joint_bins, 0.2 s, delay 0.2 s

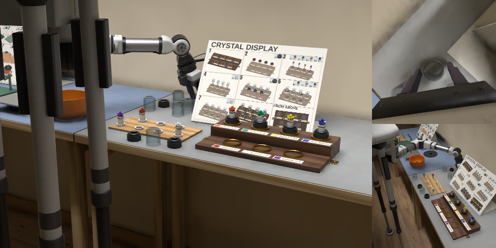R joints -23 84 92 89 103 69 158, 815 -264 836, 25 -25 -94, -71 -70 0, 64. Torso joints 614. Base. Camera -1150 -721 1355, 93 24 -29, 25 -97 0

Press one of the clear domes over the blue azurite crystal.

128 128 128 128 128 128 128 80 128 128 128 128
